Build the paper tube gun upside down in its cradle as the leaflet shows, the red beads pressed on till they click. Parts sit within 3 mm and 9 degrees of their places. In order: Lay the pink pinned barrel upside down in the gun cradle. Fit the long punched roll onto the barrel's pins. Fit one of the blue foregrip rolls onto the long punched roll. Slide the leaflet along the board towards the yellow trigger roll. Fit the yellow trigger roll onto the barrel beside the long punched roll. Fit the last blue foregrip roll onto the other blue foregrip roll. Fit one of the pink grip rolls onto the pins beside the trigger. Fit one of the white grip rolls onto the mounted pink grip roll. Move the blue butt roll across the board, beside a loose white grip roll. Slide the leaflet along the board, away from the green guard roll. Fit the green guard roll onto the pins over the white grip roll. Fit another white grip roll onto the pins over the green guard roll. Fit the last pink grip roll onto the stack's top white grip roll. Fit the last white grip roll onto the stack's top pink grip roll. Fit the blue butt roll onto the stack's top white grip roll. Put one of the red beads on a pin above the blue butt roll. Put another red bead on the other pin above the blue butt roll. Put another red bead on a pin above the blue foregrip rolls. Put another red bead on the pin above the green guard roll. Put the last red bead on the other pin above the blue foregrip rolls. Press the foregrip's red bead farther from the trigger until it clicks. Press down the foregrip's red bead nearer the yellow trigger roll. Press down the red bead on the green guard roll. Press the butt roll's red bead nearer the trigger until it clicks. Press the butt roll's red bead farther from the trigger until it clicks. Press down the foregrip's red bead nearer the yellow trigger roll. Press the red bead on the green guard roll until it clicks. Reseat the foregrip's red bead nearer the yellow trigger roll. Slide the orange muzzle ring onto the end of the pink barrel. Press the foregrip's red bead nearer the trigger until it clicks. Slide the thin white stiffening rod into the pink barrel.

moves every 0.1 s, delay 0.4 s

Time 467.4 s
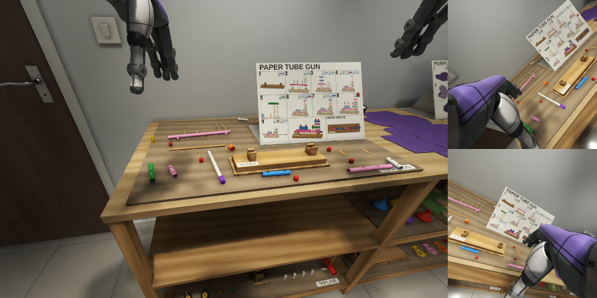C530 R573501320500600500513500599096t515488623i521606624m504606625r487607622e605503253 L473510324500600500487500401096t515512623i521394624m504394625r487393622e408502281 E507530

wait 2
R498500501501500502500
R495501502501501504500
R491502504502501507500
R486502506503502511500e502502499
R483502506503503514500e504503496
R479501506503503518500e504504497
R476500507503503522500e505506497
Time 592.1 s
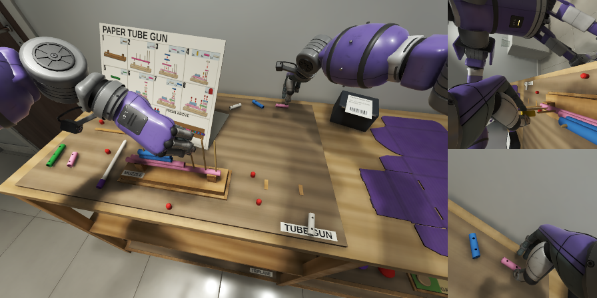C549 R558593395500600500519500598028t514526624i524568626m506568625r490540566e586526305 L480567311553574542436502577002t515466625i516443626m507456568r490458560e393518258 E485549

R500506500
R500506500
R500506500
R499505500
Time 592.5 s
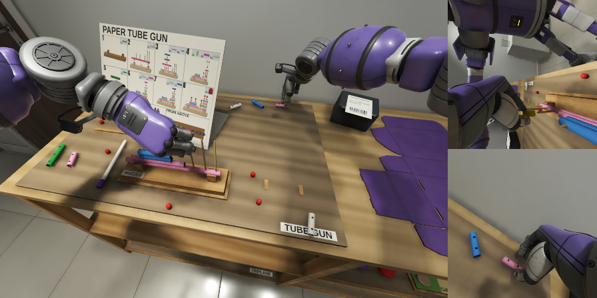C549 R558595395500600500519500598028t514526624i524568626m506568625r490540566e586527305 L480567311553574542436502577002t515466625i516443626m507456568r490458560e393518258 E485549

R500505500
R500505500
R500506500
R500506500
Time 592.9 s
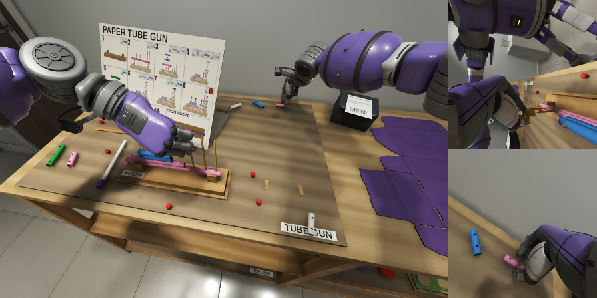C549 R558597395500600500519500598028t514526624i524568626m506568625r490540566e585528305 L480567311553574542436502577002t515466625i516443626m507456568r490458560e393518258 E485549

R500505500
hold
Ri500500499
hold
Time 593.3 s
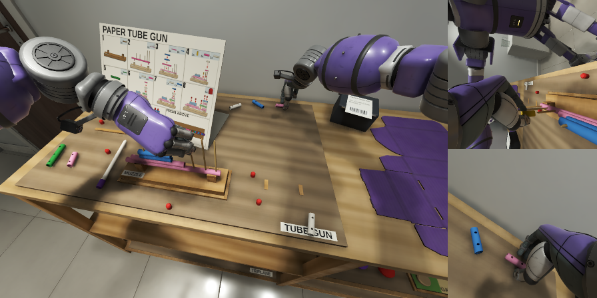C549 R558599395500600500519500598028t514526624i524568626m506568625r490540566e585529305 L480567311553574542436502577002t515466625i516443626m507456568r490458560e393518258 E485549

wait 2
Rt501505499i500498500m500497499r500500499 L500502500498501499500
Rt501510498i500495499m500495498r500500497 L500503500
Rt501511498i499495499m500495499 L500504500
Rt500495501i500502500m500503501r500500501 L500503500
Ri500504501 L500504500
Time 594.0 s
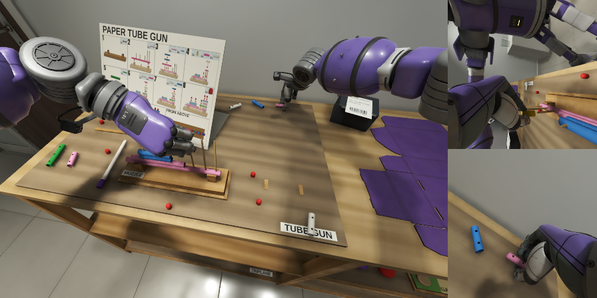C549 R558600395500600500519500598027t514526624i523568625m506568625r490540566e585530305 L480567311553574542436502577002t515466625i516443626m507456568r490458560e393518258 E485549

Ri501504501 L500504500
Rr500500501 L500504500
L500503500i500505498r500500501
L500503500
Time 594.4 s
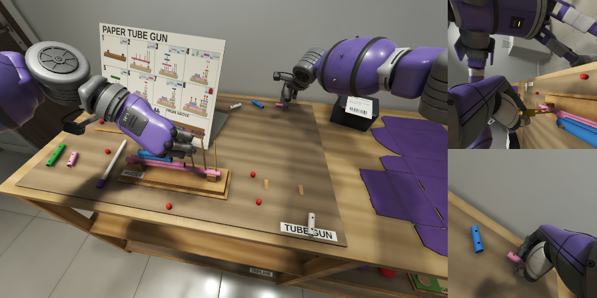C549 R558600395500600500519500598016t515534623i523564624m506564624r490540564e585530305 L480569311554574541437504577002t515466625i516443626m507456568r490458560e394519259 E485549

L500504501
L500505501
L500504500
hold
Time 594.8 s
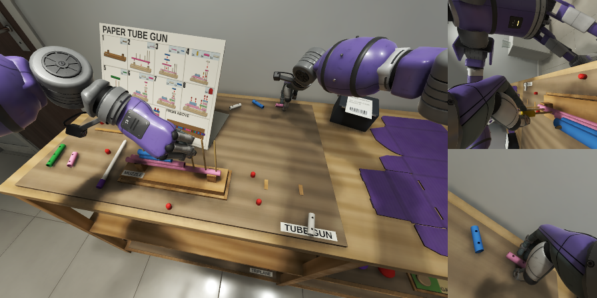C549 R558600395500600500519500598027t515526624i524568625m506568625r490540566e585530305 L480570311554574541437504577002t515466625i516443626m507456568r490458560e394520259 E485549

hold
hold
L500507500
L500515500
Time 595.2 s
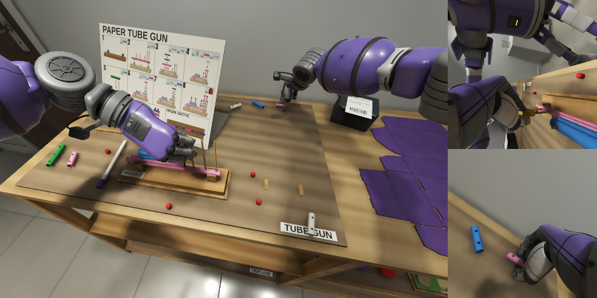C549 R558600395500600500519500598027t515526624i524568625m506568625r490540566e585530305 L480572311554574541437504577002t515466625i516443626m507456568r490458561e394521259 E485549

L500519500
L500518500
L500516500
L500514500
